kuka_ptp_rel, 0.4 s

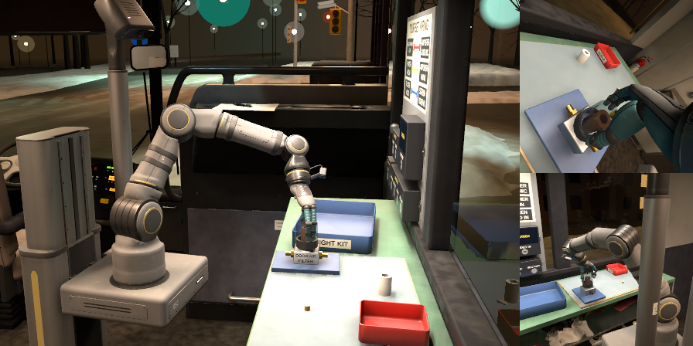R joints -75 28 -53 93 -16 71 97, 463 140 970, 0 0 -100, 40 -91 0, 59, tips 12 3 105, 18 75 105, 4 75 105. Torso joints 488. Base. Camera 714 -1182 1424, -27 94 -22, 96 27 0

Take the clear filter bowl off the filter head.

PTP_REL {A1 1.65, A2 2.07, A3 0.22, A4 -2.70, A5 2.15, A6 3.28, A7 2.00}
GRIP(35.1)
SET_thumb({thumb_x 1.0, thumb_y -0.1, thumb_z 0.0})
SET_index({index_x 1.3, index_y -5.8, index_z 0.0})
SET_middle({middle_x 0.0, middle_y -7.0, middle_z 0.1})
